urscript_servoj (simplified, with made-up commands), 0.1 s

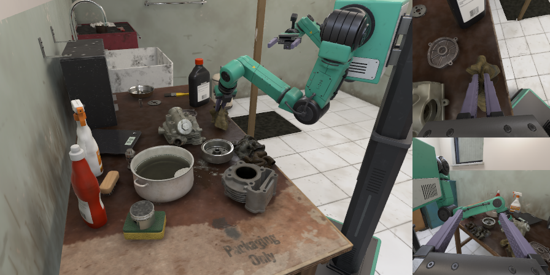R joints 2 27 15 127 122 -93 134, 345 -79 321, -13 99 -7, 99 12 -5, 80. L joints 7 -10 -6 107 9 -85 148, 510 105 76, 44 -35 -83, -62 -79 0, 11. Torso joints 763. Camera -88 1009 539, 52 -70 -49, -81 -59 -1
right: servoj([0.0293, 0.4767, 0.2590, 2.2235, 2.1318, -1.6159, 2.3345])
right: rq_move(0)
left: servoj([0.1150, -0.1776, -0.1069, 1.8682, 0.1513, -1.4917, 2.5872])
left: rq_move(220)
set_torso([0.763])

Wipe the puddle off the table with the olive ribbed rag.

right: servoj([0.0284, 0.4767, 0.2596, 2.2243, 2.1326, -1.6162, 2.3343])
left: servoj([0.1014, -0.1803, -0.1078, 1.7805, 0.1563, -1.3873, 2.5598])
left: rq_move(237)
